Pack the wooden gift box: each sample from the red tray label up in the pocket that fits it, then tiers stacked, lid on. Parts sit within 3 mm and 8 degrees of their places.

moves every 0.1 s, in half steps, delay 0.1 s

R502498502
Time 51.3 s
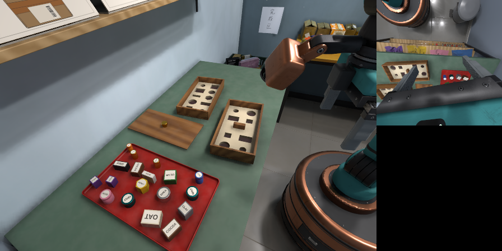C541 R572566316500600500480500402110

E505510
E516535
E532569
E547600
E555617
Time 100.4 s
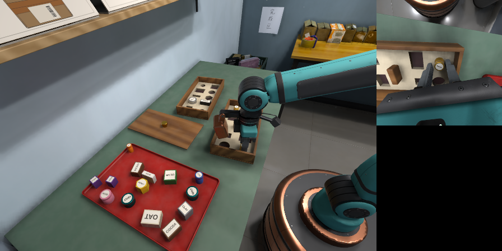C541 R545632365501600500488500401031

R454430504500496500500
R420444507500492500500
R396460507500490500503
R380478510500486500500
R376488510500486500500
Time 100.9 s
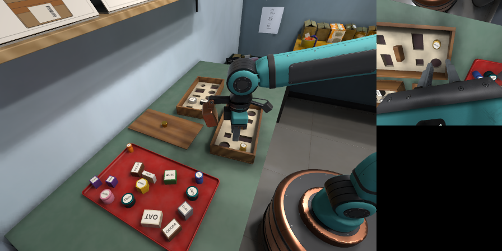C541 R531619367500600500493500400034

R374496510500484500500
R376498510500484502500
R376500510500484502500
R376498510500484502500
R373498511500484500500
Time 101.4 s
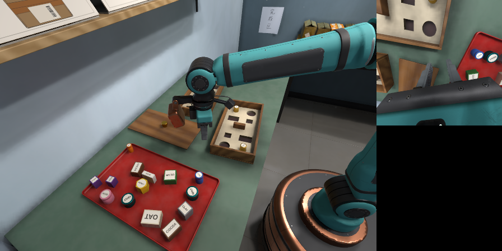C541 R503619369500600500505500400034

R375498510500482500500
R375500511500482500500
R376498510500482502500
R375498510500484502500
R377498509500484502500
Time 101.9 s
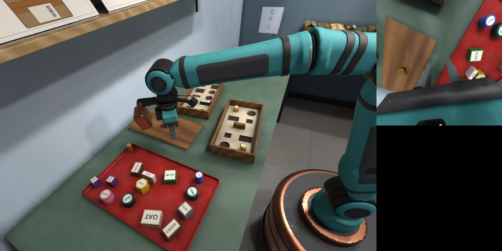C541 R474619371501600500519500402034

R376500510500486502500
R377502511500486502500
R378508511500488500500
R381518511500490500500
R397530509
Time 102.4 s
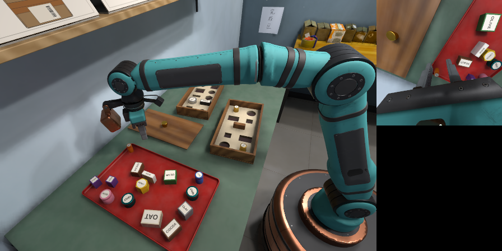C541 R446620373501600500529500404034

R420538507
R453538504
R477530501
R493518502
R500506500
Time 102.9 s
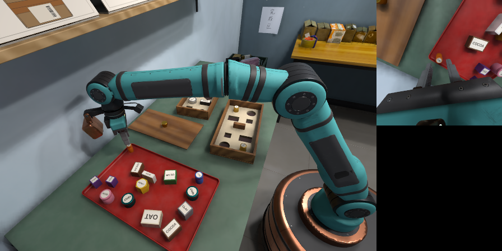C541 R432628374501600500531500405034

hold
hold
R502516501
R502534501
R502548501500498500500
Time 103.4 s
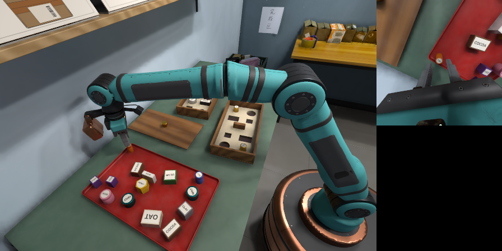C541 R432630375500600500531500405034

R502546501
R503534499
R503520499
R502508501
R502502501
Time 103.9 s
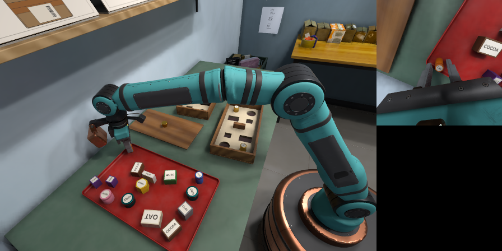C541 R432639374500600500531500405034

hold
R503498499500500500466
hold
R502496501
hold
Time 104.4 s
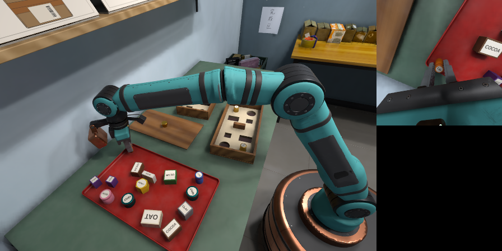C541 R432639374500600500531500405019

R502494501
R503484499
R503468499
R502442501
R503420503
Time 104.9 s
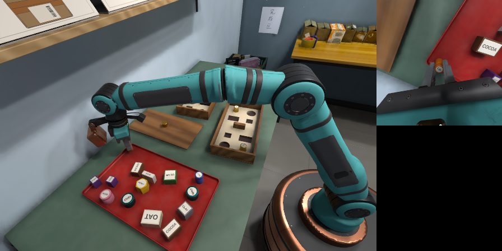C541 R432635374500600500531500405018

R517410512
R537414527
R563430546
R584446564500498500500
R596466572500496500500
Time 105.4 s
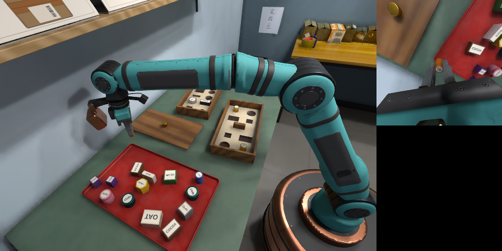C541 R441618381500600500532500405018

R603480576500496500500
R603490575500496500500
R605494577500496500500
R604496577500496500500
R604498576501496498500
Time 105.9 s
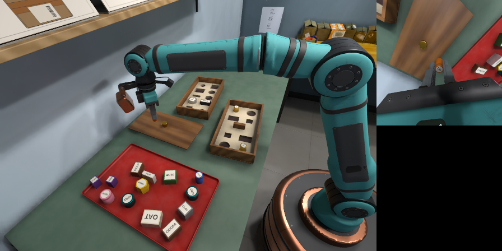C541 R464616398500600499535499406018

R604498577503496499500
R604498575503494499500
R604496576
R604496575500496500500
R603498576500496500500
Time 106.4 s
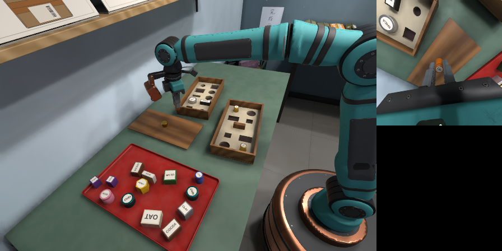C541 R486616416500600500538500407018

R603502575
R595508568
R582516559501498498500
R562524544
R545530532
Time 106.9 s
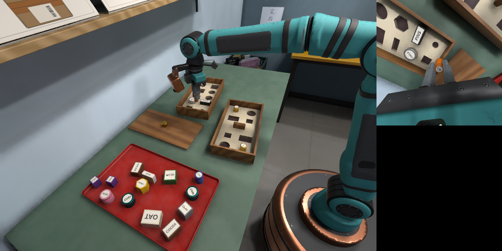C541 R506619430500600499540499408018

R527528518
R516524507
R508516501
R504512500
R503506499
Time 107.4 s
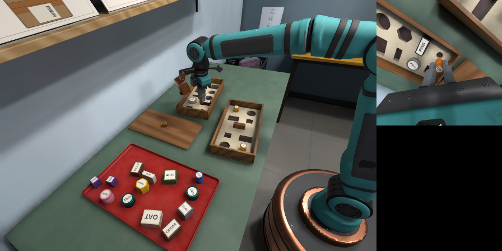C541 R510624433500600500540500408018

R501502498
hold
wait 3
R501496494
hold
hold
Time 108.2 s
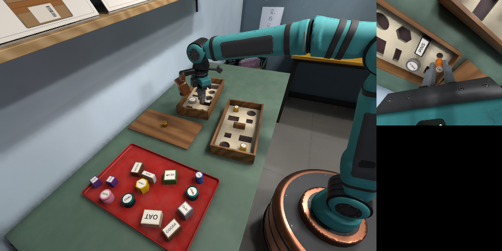C541 R509625433500600500540500408018

hold
hold
R501518498
R501540498
R501552498
R503544499
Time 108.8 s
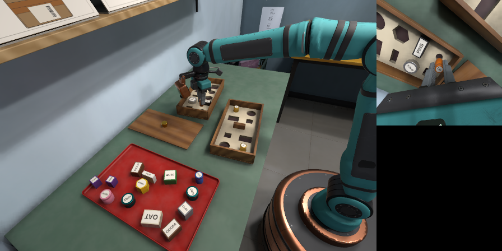C541 R509631433500600500540499408018

R503530499
R503518499
R501512498
R501508498
hold
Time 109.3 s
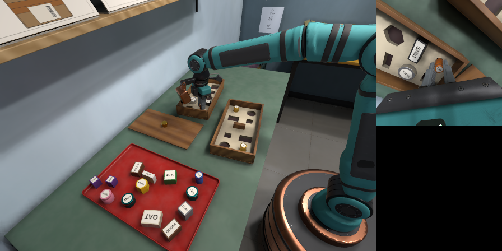C541 R509636433500600500540499408018

hold
R502498496
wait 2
R501502498
R501508498
R501510498
R503506499500500500510
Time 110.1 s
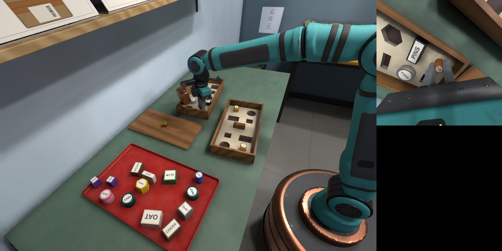C541 R509637433500600500540499408018

R503500499502500501508
hold
hold
R501496498
R501486498
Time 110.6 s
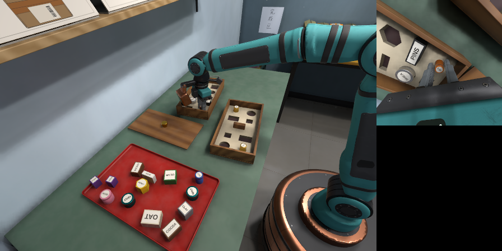C541 R509638433500600500540500408026

R501472498
R501448498
R501430494
R499422473500498500500
R498424445500494500500
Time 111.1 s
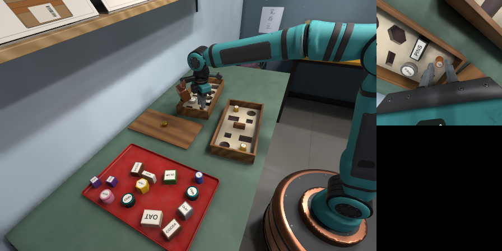C541 R509629433500600500540500408026

R495440411500490500500
R493458385500486500516
R491478370498484499500
R489488365498482499500
R491496364500480500500
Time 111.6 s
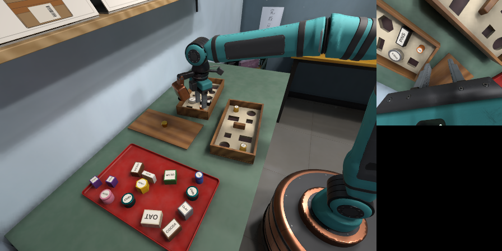C541 R508619411500600500548500412042

R490496363499480502500
R492498364499480502500
R491498365497480501500
R490500364498478499500
R490500363498478499500
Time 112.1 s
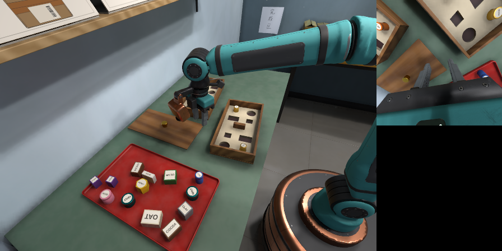C541 R505619381500600501561500421042

R490498362499480502500
R491500363499482502500
R491506365499484501500
R490518369497484500500
R491530388
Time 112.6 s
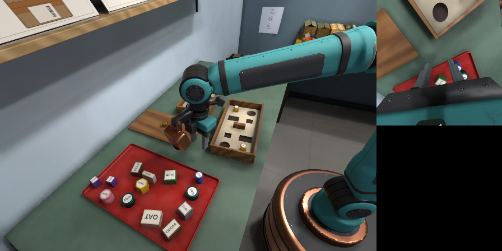C541 R503620351500600501572501431042

R494540412
R497540446
R500534470
R501520489
hold
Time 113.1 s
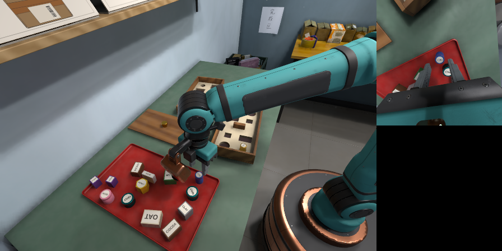C541 R502628336500600500574500433042

hold
hold
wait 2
R503498503
hold
R503498503
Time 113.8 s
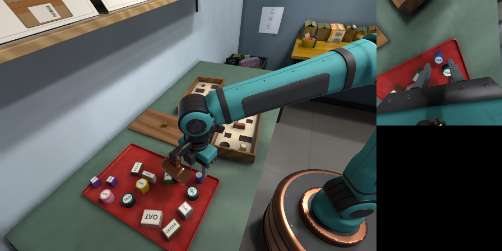C541 R502628336500600500574500433042

hold
hold
R501518501
R501536501
R501550501
R501548499
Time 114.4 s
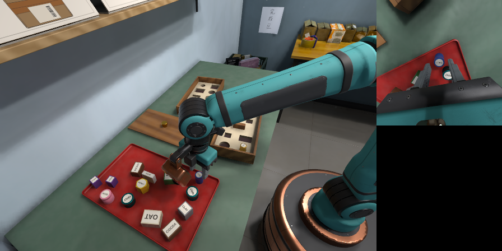C541 R502634336500600500574500433042

R503538500
R503526500
hold
hold
hold
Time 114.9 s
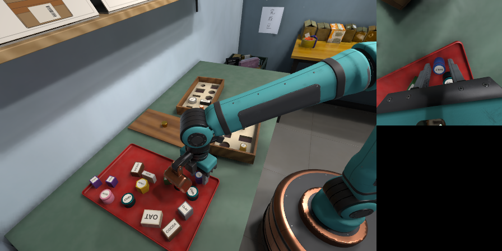C541 R502639336500600500574500433042

R501498501500500500460
R501498501500500500460
R500498500500500500460
R501498499500500500473
hold
hold
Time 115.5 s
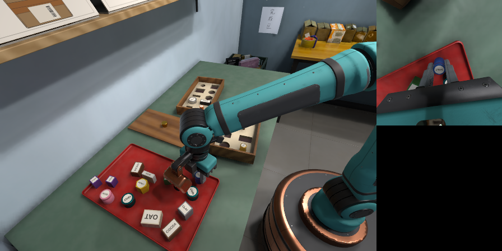C541 R502639336500600500574500433026

R501492501
R501480501
R501456501
R503428500
R504412513
R505410533
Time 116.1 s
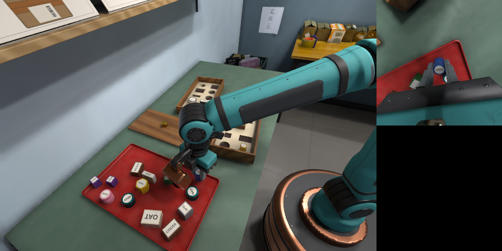C541 R502631336500600500574500433026

R508420563500498500500
R509436591
R511456614
R511472627
R512486631503498500500
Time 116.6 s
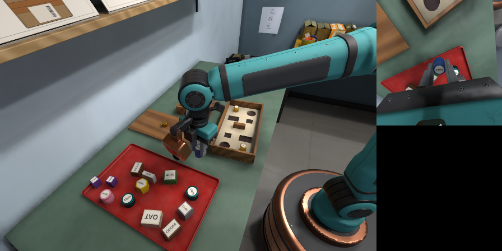C541 R503617353500600499575499434026

R512494634
R513498635503496500500
R513498634
R514498633
R514498633502498499500
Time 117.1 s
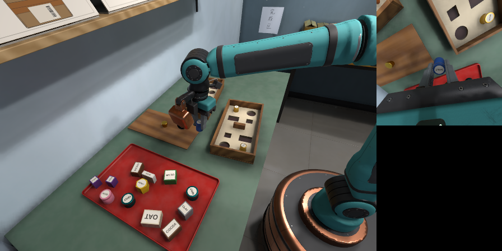C541 R505616383500600499576500435026

R512500632502496499500
R510500633
R512500633
R513498632503498500500
R513500632503496500500
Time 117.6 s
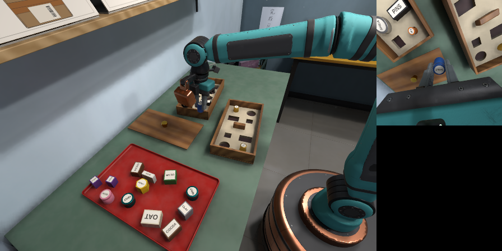C541 R508616412500600499577499437026

R512498632
R511500632
R510498632500498500500
R512500631
R512498631502496499500
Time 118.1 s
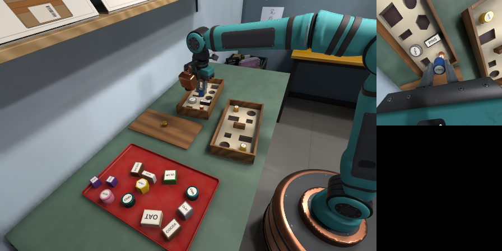C541 R510616442500600499579500438026

R513498630
R512498630503496500500
R511500630
R513500630
R512506623
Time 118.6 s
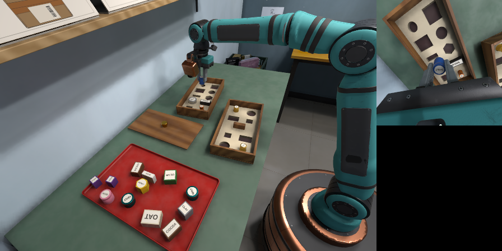C541 R512616471500600499580500440026

R511516612
R509524588
R506530565
R506528541
R504526522
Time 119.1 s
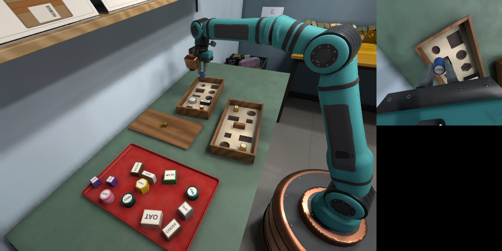C541 R514621493500600500580500440026

R502522509
R501516502
R500510497
hold
hold
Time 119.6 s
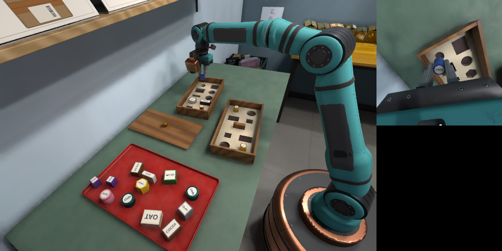C541 R514626495500600500580500440026

hold
R502496499
hold
hold
R502496496
hold
hold
R500496497
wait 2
R502516499
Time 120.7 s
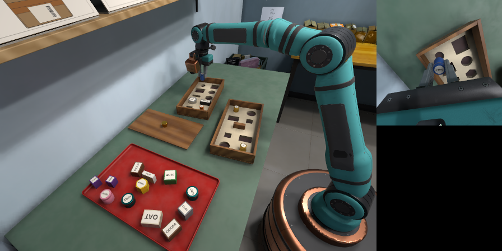C541 R514626495500600500580500440026

R502536499
R502548499
R502542496
R502528496
R502516496
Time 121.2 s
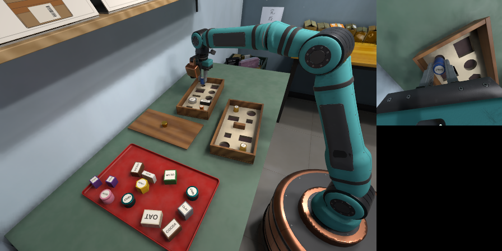C541 R514634495500600500580500440026

R502510499
R502508499
hold
hold
hold
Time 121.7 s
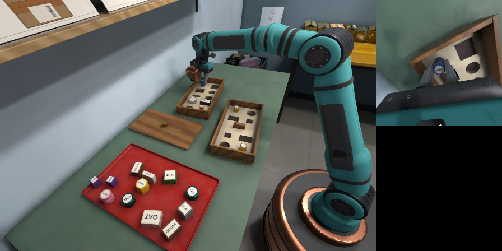C541 R514637495500600500580500440026

R502502499
R502508499
R500510497
R500506497500500500510
R500500497500500500509
R502496499
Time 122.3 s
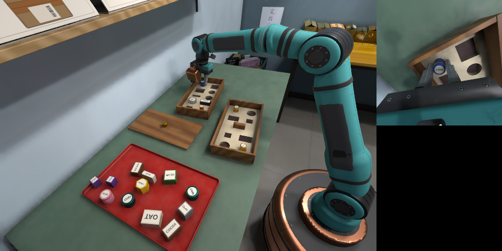C541 R514638494500600500580500440036

R502484499
R503470498
R502446496
R500428493
R489418476
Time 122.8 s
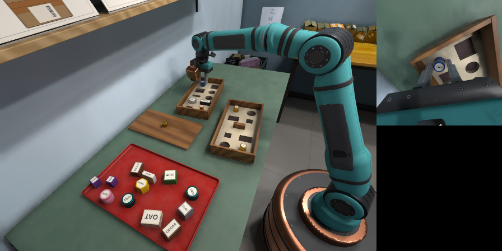C541 R514633494500600500580500440035

R477422452
R460440420
R449458398500502500515
R443478383
R440488380
